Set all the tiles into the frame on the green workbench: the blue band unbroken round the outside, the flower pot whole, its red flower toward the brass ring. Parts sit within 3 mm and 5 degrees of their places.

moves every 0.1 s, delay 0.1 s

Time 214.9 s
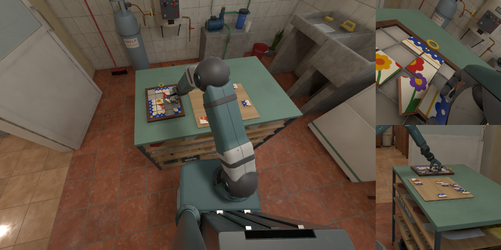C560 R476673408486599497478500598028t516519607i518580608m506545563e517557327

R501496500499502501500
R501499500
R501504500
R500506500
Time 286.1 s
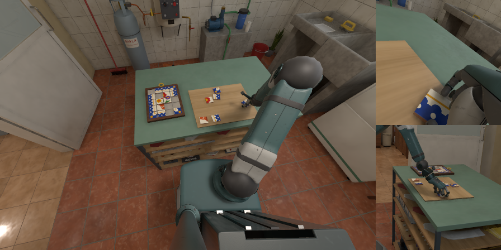C560 R605675400482596521574500567029t516517607i516578608m506545563e572554322

Rt500502500i500498500
R499499500499498499500t500499500i500501502
R499498501t500498501i499502504
R499496501
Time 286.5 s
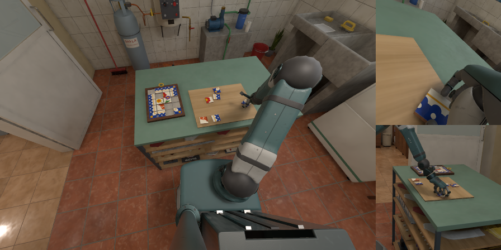C560 R605675400484597516569500572030t516517607i516579609m506545563e572554322

hold
Rt499498501i500499498m500499502
R500502500i500499498m500499506
R500503500
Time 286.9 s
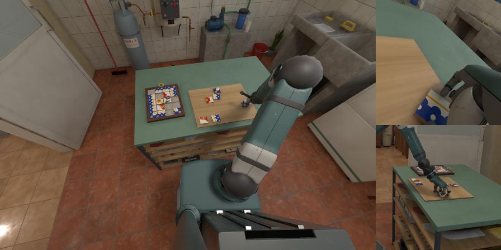C560 R605674400484597516569500572032t516515609i515579610m506544564e572554322

R501503500m500500506
R501502500m500500506
hold
Ri500501500
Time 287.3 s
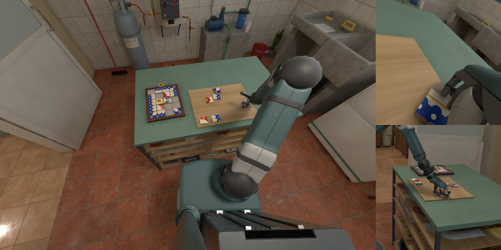C560 R605675400484597516569500572032t515514609i515579610m506544572e572554322

Rt501505498m500500502
hold
Rt501504498
Rt500501500i501495499
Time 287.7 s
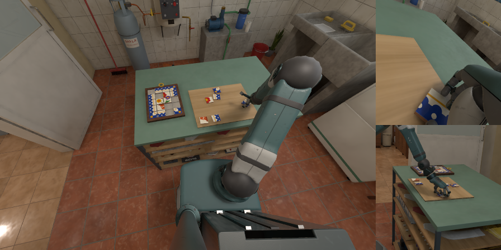C560 R605675400484597516569500572029t516518607i516580609m506544574e572554322

Rt500501500m500500498
Rt500503499i501493497m500500497
Ri500496498
Ri500496498m500500498
Rt500505499
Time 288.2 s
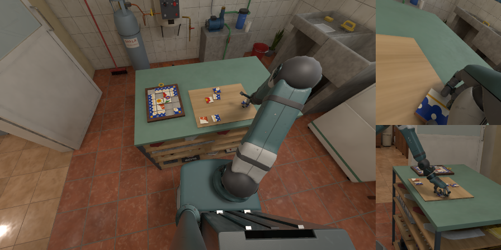C560 R605675400484597516569500572028t516517607i516578608m506544571e572554322

Rt500505499i501495499m500500499
Rt500506499i501494499m500500499
R500499500
Rt500507498i501492498m500500499
R500498500
